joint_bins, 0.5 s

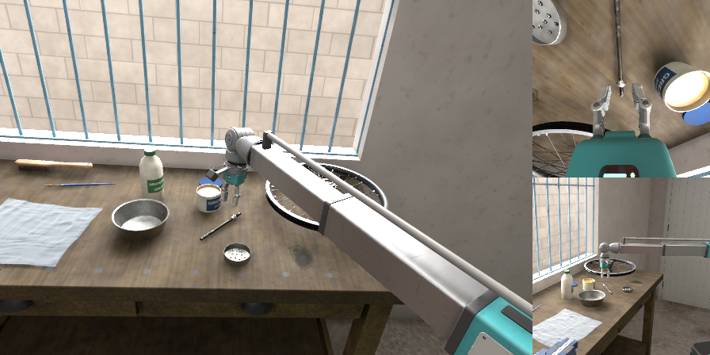R joints 11 279 273 9 -93 -108, 1059 -159 84, -2 17 -99, 99 13 0, 30. Torso joints 657. Camera 360 443 695, 59 -64 -49, -69 -71 9

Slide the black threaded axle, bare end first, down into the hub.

128 128 128 129 128 126 109 96
